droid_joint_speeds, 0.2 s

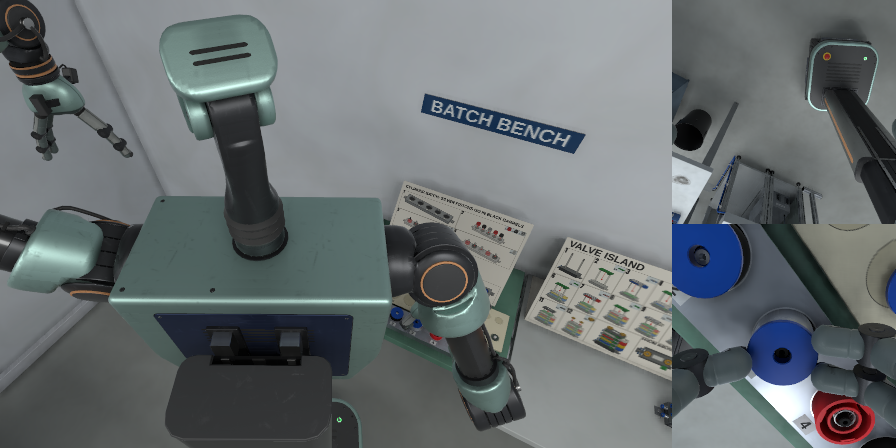R joints -26 26 103 26 -71 68, 284 -350 841, 7 4 -100, 46 -89 0, 31, tips 0 -26 130, 12 22 130, -12 22 130. L joints 18 131 117 -46 90 -70, 338 392 1446, 0 0 -100, 0 -100 0, 126, tips 0 75 145, 12 -74 147, -12 -74 147. Torso joints 902. Base. Camera -235 -92 1882, 66 0 -75, 0 -100 1

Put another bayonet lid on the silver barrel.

[0.00, 0.00, 0.00, 0.00, 0.00, 0.00, 0.75, 0.000, -0.068, 0.028, 0.000, 0.058, 0.026, 0.000, 0.053, 0.020, 0.00, 0.00, 0.00, 0.00, 0.00, 0.00, 0.00, 0.000, 0.000, 0.000, 0.000, 0.000, 0.000, 0.000, 0.000, 0.000, 0.000, 0.000, 0.000, 0.00]
